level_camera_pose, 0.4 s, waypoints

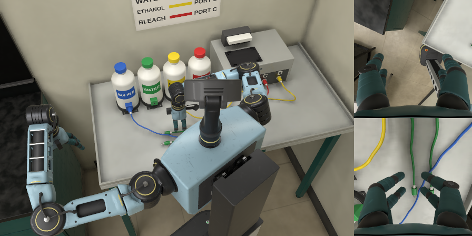R -34 1264 930, 0 100 0, 12 0 -99, 31, tips 19 -24 131, 19 24 131, -19 24 131, -19 -24 131. L -438 1009 624, 0 100 0, 78 0 62, 112, tips 19 66 131, 19 -66 131, -19 -66 131, -19 66 131. Base. Camera 1325, -3 79 61, 100 4 0
R491816483500600500512500401031t500500500i500500500m500500500r500500500 L390752406500600500578500562112t500500500i500500500m500500500r500500500 B500500500

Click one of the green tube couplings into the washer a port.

R491827483500600500514500401031m500501500 L391752406
